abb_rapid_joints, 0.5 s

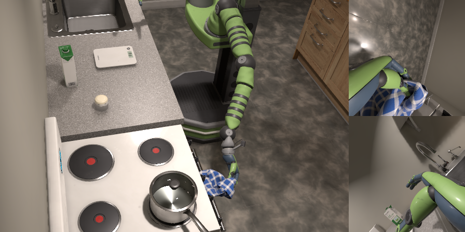R joints 0 43 10 142 -19 -92 55, 562 -3 1104, 48 88 2, 85 -47 22, 118, tips 15 -28 141, 23 110 144, 6 110 144. L joints 91 80 54 41 35 -22 53, 322 1129 779, 55 83 -4, 46 -26 85, 2, tips 8 -31 146, 24 -43 145, 6 -53 146. Torso joints 512. Camera 905 1990 2214, -23 -66 -71, -96 26 7
T_ROB_R: MoveAbsJ [0.1,42.8,9.6,142.0,-19.2,-91.8,54.6], vmax, fine, tool0;
T_ROB_R: g_MoveTo 118.1;
T_ROB_R: Set_thumb [15.1,-27.7,140.8];
T_ROB_R: Set_index [23.2,110.2,143.8];
T_ROB_R: Set_middle [6.2,110.4,143.8];
T_ROB_L: MoveAbsJ [90.7,79.8,54.0,41.3,34.7,-22.3,53.1], vmax, fine, tool0;
T_ROB_L: g_MoveTo 2.2;
T_ROB_L: Set_thumb [7.5,-30.5,146.3];
T_ROB_L: Set_index [23.9,-42.7,145.0];
T_ROB_L: Set_middle [6.4,-52.8,145.8];
Set_torso [511.6];

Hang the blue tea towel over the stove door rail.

T_ROB_L: MoveAbsJ [91.6,80.4,54.0,40.6,34.2,-21.9,53.6], vmax, fine, tool0;
T_ROB_L: g_MoveTo 0.0;
T_ROB_L: Set_thumb [16.6,-63.4,141.9];
T_ROB_L: Set_index [16.3,-21.9,132.8];
T_ROB_L: Set_middle [5.4,-37.1,137.8];
